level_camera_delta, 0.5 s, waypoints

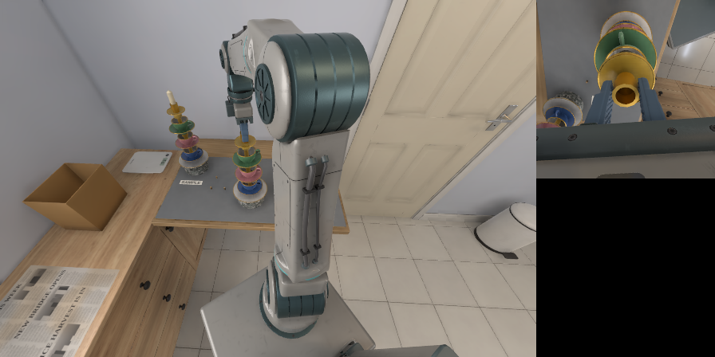R -78 375 537, -1 100 0, 22 0 -97, 28. Base. Head -31 48. Camera 1554, 0 74 67, 100 0 0

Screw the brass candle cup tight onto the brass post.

R500500498498634500490 B500500500 E501500
